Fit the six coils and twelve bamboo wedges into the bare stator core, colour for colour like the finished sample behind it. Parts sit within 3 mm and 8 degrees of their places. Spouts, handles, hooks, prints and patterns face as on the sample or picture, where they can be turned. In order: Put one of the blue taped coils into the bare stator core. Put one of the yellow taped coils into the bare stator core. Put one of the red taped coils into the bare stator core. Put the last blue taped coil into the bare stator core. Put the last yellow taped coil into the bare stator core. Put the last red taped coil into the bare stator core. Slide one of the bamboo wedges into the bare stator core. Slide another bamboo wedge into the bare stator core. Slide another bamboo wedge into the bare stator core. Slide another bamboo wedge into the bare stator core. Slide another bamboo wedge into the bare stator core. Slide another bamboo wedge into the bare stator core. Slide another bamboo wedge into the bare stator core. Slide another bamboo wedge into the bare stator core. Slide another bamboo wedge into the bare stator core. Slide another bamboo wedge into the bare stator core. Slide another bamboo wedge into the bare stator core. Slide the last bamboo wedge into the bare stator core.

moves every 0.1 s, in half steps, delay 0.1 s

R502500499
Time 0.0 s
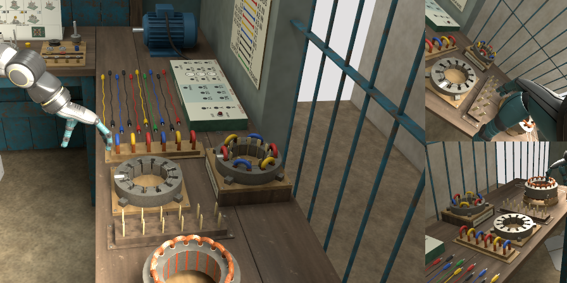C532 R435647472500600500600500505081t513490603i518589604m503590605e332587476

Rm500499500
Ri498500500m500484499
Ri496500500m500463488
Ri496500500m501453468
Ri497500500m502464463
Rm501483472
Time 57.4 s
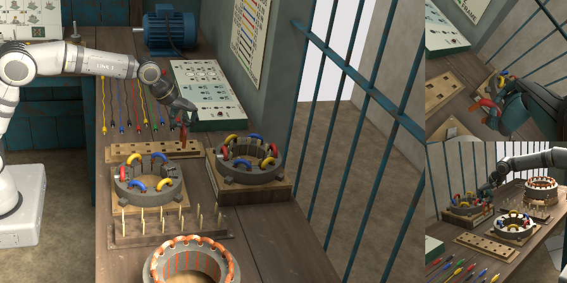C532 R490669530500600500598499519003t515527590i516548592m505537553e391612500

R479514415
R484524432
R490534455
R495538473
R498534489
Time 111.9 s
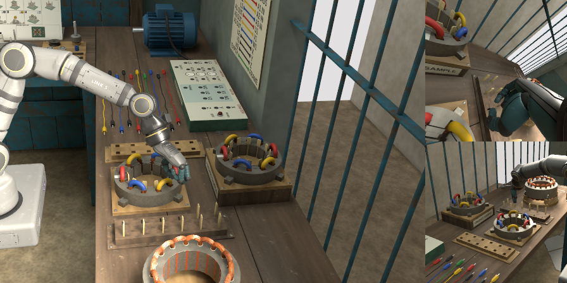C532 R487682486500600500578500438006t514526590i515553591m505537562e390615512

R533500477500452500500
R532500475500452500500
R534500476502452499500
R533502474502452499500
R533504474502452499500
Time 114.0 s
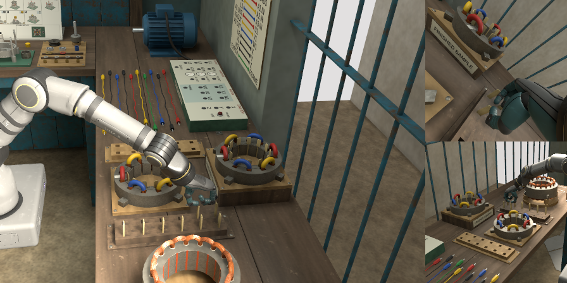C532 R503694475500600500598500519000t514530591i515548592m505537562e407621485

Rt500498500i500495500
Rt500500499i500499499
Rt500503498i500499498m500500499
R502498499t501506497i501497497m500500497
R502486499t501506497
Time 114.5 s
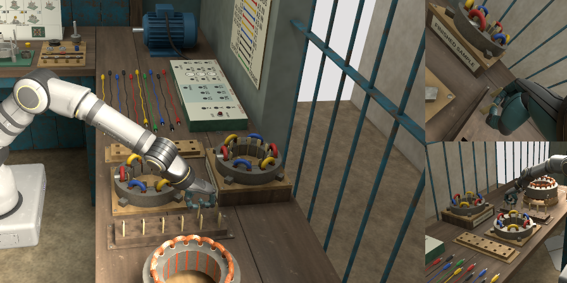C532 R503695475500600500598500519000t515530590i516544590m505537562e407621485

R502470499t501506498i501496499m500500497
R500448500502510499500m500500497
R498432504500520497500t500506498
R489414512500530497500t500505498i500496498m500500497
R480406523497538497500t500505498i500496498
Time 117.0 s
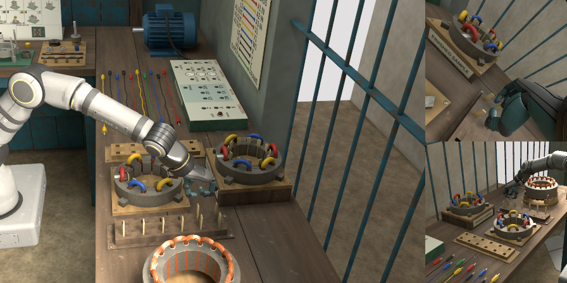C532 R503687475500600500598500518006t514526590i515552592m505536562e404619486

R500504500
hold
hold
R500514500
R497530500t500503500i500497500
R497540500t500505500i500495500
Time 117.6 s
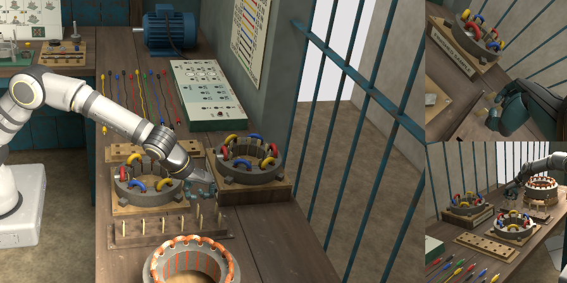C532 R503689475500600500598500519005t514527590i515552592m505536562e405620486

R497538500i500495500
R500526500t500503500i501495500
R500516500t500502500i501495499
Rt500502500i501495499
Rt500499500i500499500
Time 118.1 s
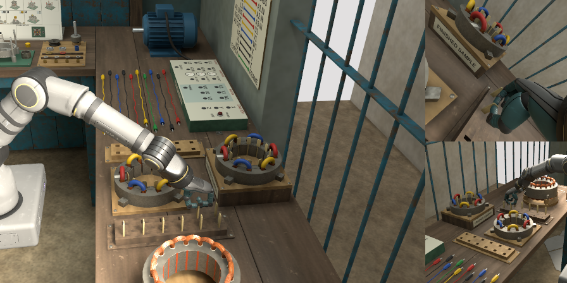C532 R502695476500600500598500519000t514531590i516545592m505536562e406621485

Rt501501499i500498499
R500498500t501504497i501496497m500500498
R500486500t501506497i501495497m500500497
R500470500500502500500
R500450500502510499500m500500497
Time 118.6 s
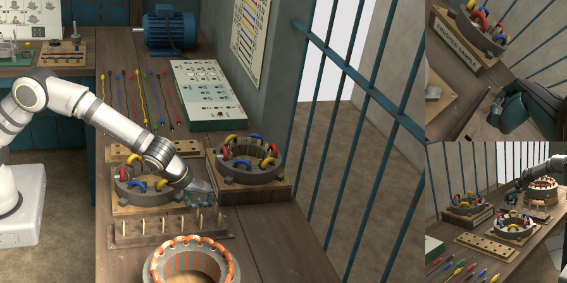C532 R502694475500600500598500519000t515532590i516544591m505536560e405620486

R497434503500518497500m500500497
R491416511500530497500i501495497
R480406523499538496500m500500497
R464414541499542496500
R448432559497544497500
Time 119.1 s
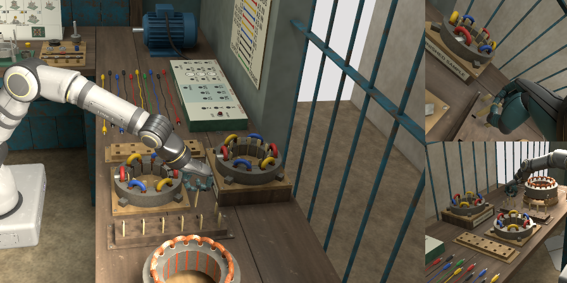C532 R501680477502600500600498503000t515532590i517544591m506536556e400616491

R437460573499544498500m500501498
R429480580500544497500
R429496580500544497500
R435504575499544496500
R447516561497544497500
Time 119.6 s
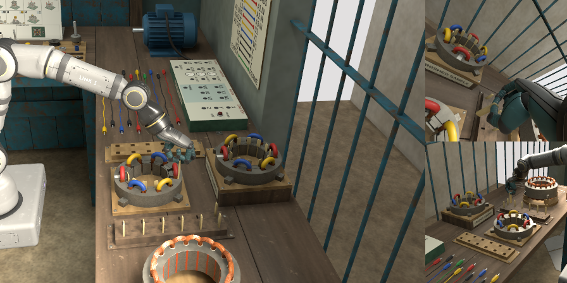C532 R487671492504600498596496471000t515532590i517544591m506537553e383609498

R461528547497544497500
R477536528497542497500
R488540513499538496500
R495532504500526497500
R498524501
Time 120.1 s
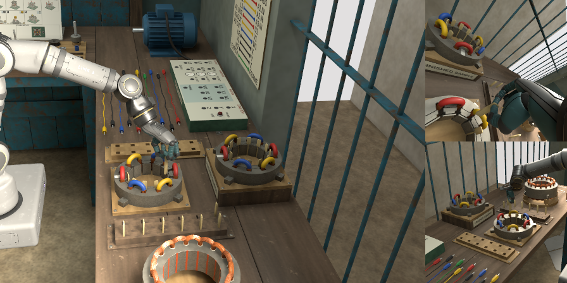C532 R479678502506600495580492441000t515532590i517544591m506538553e380609504

R500512500
hold
hold
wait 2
R502508499498502501500
R502514496497504500500
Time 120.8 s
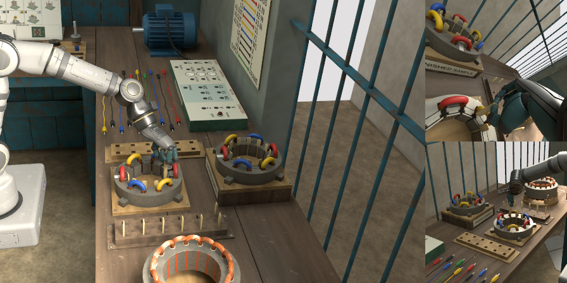C532 R479680502506600495578492438000t515532590i517544591m506538553e381609505

R500518497
R500516497
R502514499500502500500
R502514499
R502514499
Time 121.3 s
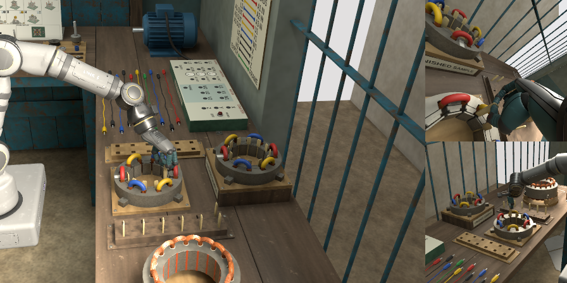C532 R479684501506600493577491437000t515532590i517544591m506538553e382610507

R500512500
R502508499
hold
hold
hold
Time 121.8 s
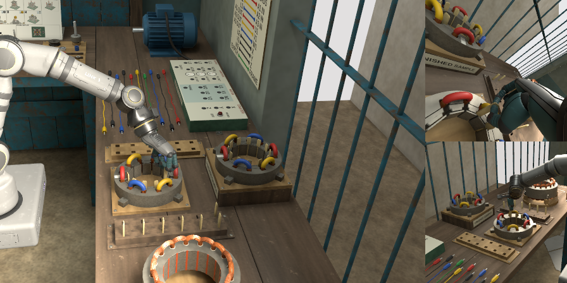C532 R479686501506600493577491437000t515532590i517544591m506538553e383611508

Rt502506498i500495498m500500499
Rt501504498i500496498
Rt500501499i500499499m500501500
Rt500499500i501500500m500500501
Rt500498500i501501500
Rt500498500i500502500
Rt500497500i500503500
hold
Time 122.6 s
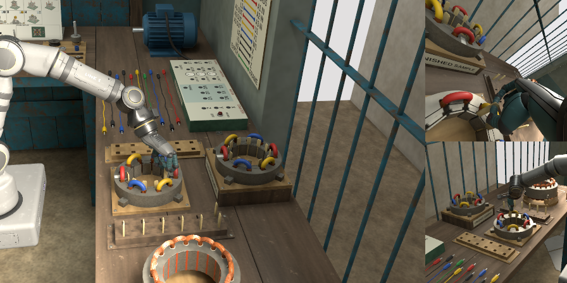C532 R479686501506600493577491437001t515529590i517547591m506538554e383611508

Rt500499500i499504500m500499503
Rm500500505
Rt500500501m500500505
R500498500i499501500m500500505
R500494500m500499504
R500490500
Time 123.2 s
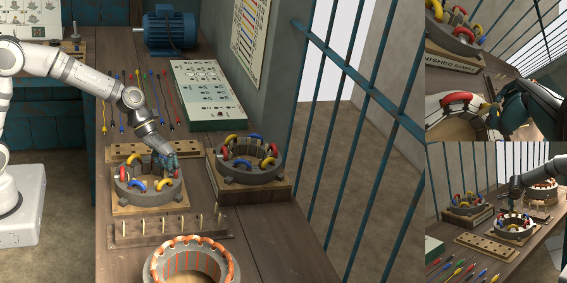C532 R479686501506600493577491437003t515528590i516550591m506537560e383611508

R502482499
R502476499500498500500t500503500i500498500m500500501
R501478502501486502500t500505500i500495500
R501484502504474505500
R502494499505466506500t500504500i501495500
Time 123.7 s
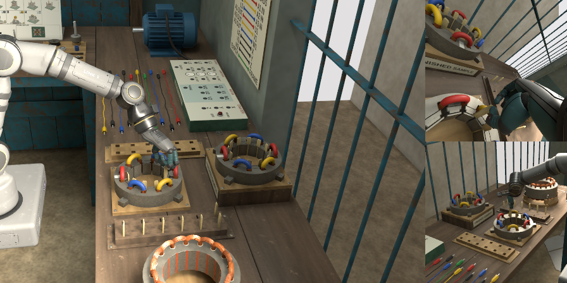C532 R479682502506600494579492440000t515531591i515548592m506536562e381609505

R502498499507462508500t500503500i501495500
R502500499505462506500t500504500
R502500499505466506500t500501499i500498499
R500502497504472505500t501504497i501496497m500500497
R502506499504478505500t500503498i500497498
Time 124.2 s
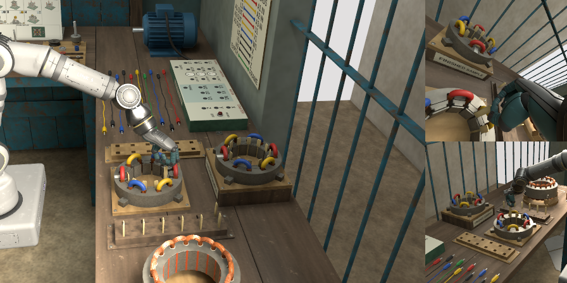C532 R479681502502600499593498463000t515534591i516544592m506536562e380608499

R502512499503486503500
R502520499m500500498
R502528499m500500498
R499536498t502510495i502491495
R499534498t503517489i503484489m500501498
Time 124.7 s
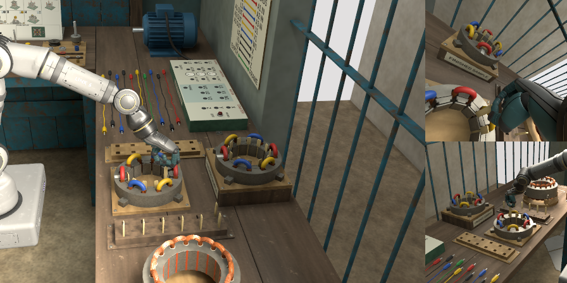C532 R479683502501600501596499471000t514535589i516543590m506536558e381608499

Rt504521486i504481486m500500498
Rm500500497
Ri504481486
Rm500500498
R499522498m500501498
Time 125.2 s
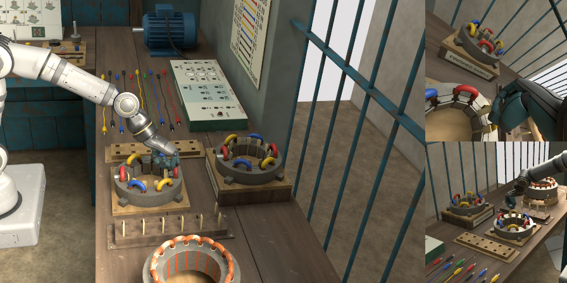C532 R479685502501600501596499471000t514535589i516543590m506537555e381608499

R499530498
R499540498
R502548499
R502550499
R500552497
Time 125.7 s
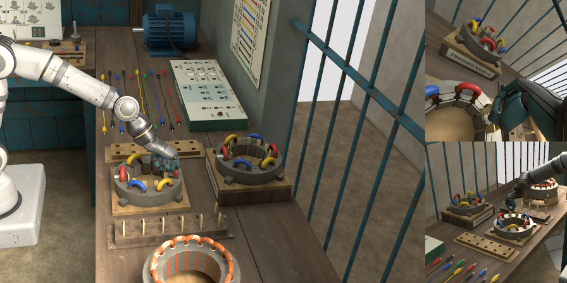C532 R479688502501600501596499471000t514535589i516543590m506538553e382609501

R499550498
R500542497
R500532497
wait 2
R500514497t504518488i504483488
R500496497t502508495i501493495m500499504
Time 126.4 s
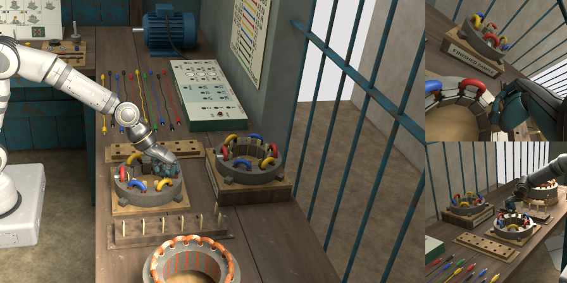C532 R479692502502600501596499471000t514535589i516543590m506538553e384609502

R505472493498498501500t500496501i499505501m500500505
R514446488498496501500t500491502i498510502m500498507
R542442469500490500500i498509502m499500506
R573456450500484500500t500494501
R596480433500476500500m500500502
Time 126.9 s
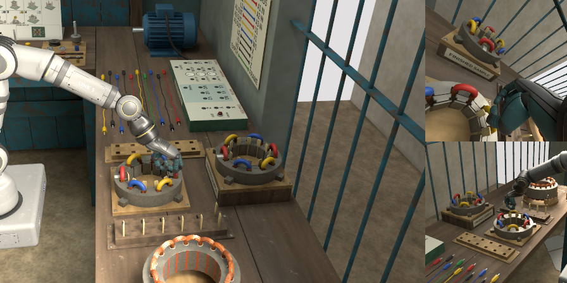C532 R483684499500600500597500474004t514528591i515551592m505536561e385610500

R604492428500470500500m500500501
R602498428500464500500
R594502432502462499500
R581506441502462499500
R569512451500464497500
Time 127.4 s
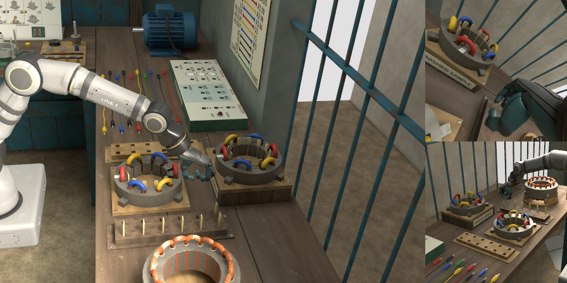C532 R503682486499600500600501495006t514526591i515552592m505536562e401617494

R552520463500468497500
R540524473500474497500
R522524483500482500500
R510520494
hold
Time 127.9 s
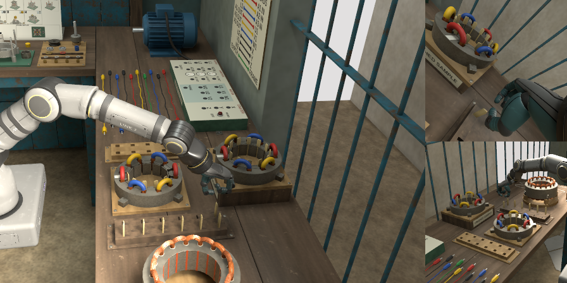C532 R514686478500600500599500517006t514526591i515552592m505536562e412627485

R500506500
hold
hold
R500516500
R498530501t500503500i500497500
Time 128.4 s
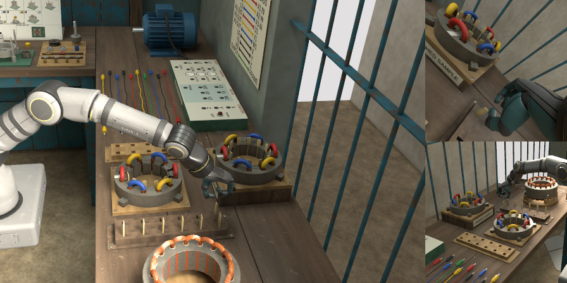C532 R514688478500600500598500518006t514526591i515552592m505536562e413628484

R498542501t500505500i500495500
R500538500
R500528500t500504500i501495500
R500516500i501495500
Rt500503500i501495500
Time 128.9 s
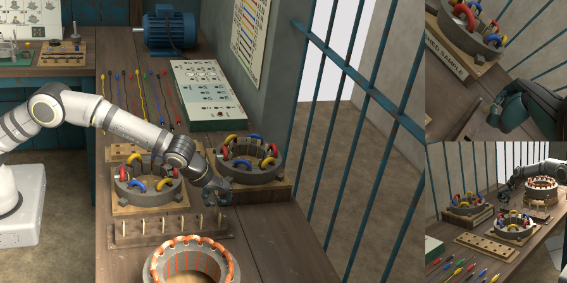C532 R514695478500600500598500518000t514532591i516546592m505536562e414629484

Rt500499499i500499499
Rt500501498i500498498m500500499
R500498500t501504497i501496497m500500498
R500484500t501506497i501495497m500500497
R500468500m500500497
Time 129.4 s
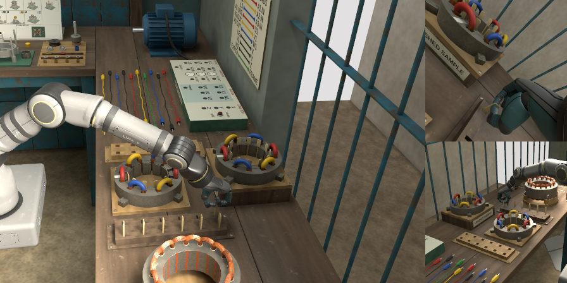C532 R514695478500600500598500518000t515532590i516544591m505536561e414629484

R498444501i501495497m500500497
R495424504502502499500m500500497
R483406514500508497500
R468398530500512497500i500495497m500500497
R445416556499516496500
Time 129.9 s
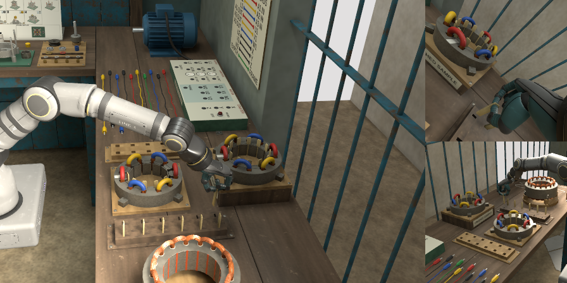C532 R513681479501600500599499516000t515532590i517544591m505536557e411626485

R424444574499520496500
R410472586499522496500m500501498
R404488591500524494500
R409498587502524496500
R416502580502522496500
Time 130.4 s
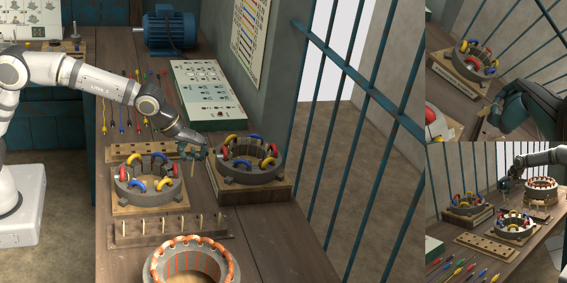C532 R494671498506600499600494499000t514532590i516544591m505537553e388610495

R431512567500520497500
R444524554500518497500
R464536534499514498500
R480542520
R492536507500506500500
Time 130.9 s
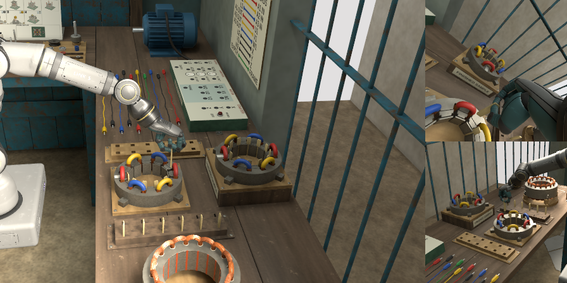C532 R482676508508600498599492487000t514532590i516544591m505537553e379607496

R498528501
hold
hold
hold
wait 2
R503508500500502500500
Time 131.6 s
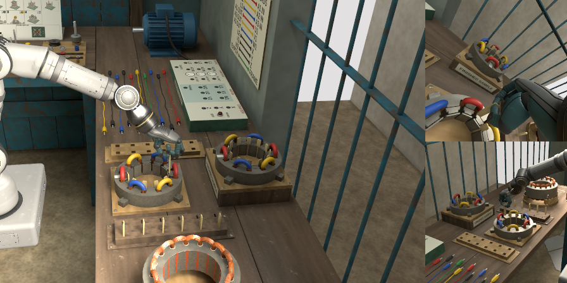C532 R482680509508600498599492485000t515532590i516544591m505537553e380608497

R503516500502504499500
R501518502
R500516500
R502514499
R502514499
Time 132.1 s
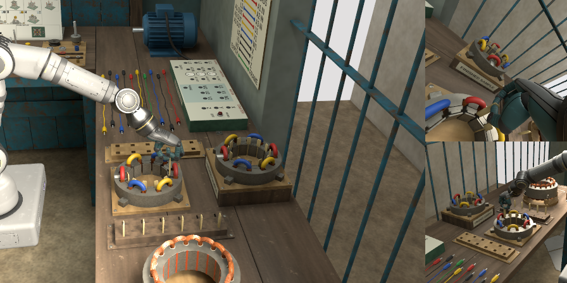C532 R482684509508600499598492483000t515532590i516544591m505537553e381608498

R502514499
R500512497
R500510497
hold
R500504500
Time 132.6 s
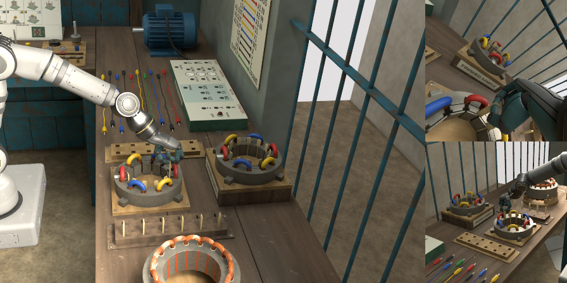C532 R482686509509600499598491483000t514532590i516544591m505537553e382608499

hold
hold
R502500499t501504499i500496498
Rt500501499i500499499
Rt500499500i500501500
hold
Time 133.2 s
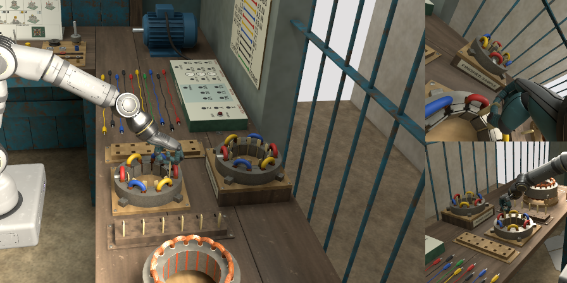C532 R482686509508600499598491483000t514531590i516545591m505537553e382608499

Rt500498500i500502500
Rt500497500i500503500
Rt500497500
Rt500498500i500504500m500500502
Ri499503500m500500505
R500496500
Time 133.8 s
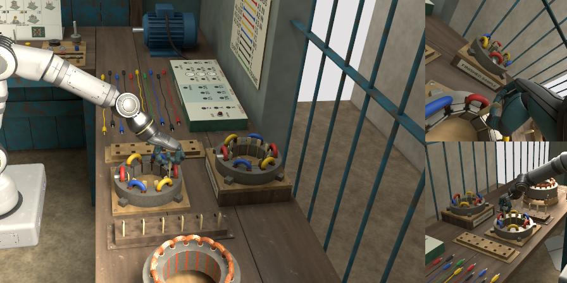C532 R482686509508600499598491483003t514528590i516550591m505537555e382608499

R500490500t500500501m500500505
R500478500m500500504
R500472497500502500500t500503500i500498500m500499504
R499474496500510503500t500505500i500495500
R499484496501520504500
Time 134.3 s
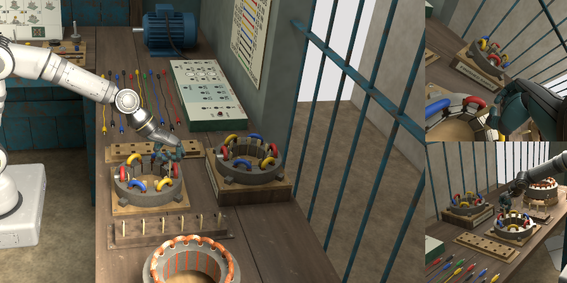C532 R482683509508600499598492483002t514529590i515550592m505536561e381608498

R500492497504526507500t500503500i500495500
R502498499504528507500t501503500i501495500
R502500499502526509500t500503500
R502502499501524507500t500503500
R502504499501520507500t500501499i500497498
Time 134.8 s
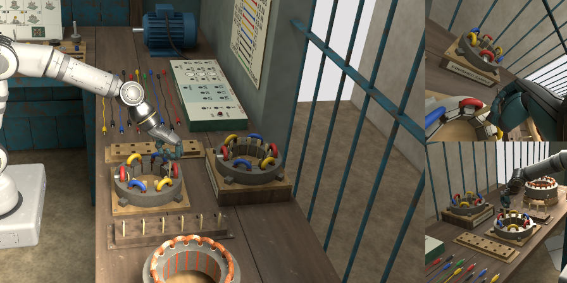C532 R482681509502600499593498463000t514534591i516544592m505536562e383609500

R503506500501516504500t500502499m500500498
R500512500
R500520500501504502500t501502499i501497499m500500497
R500528500e507506515
R502536499t502509495i502490494m500500498
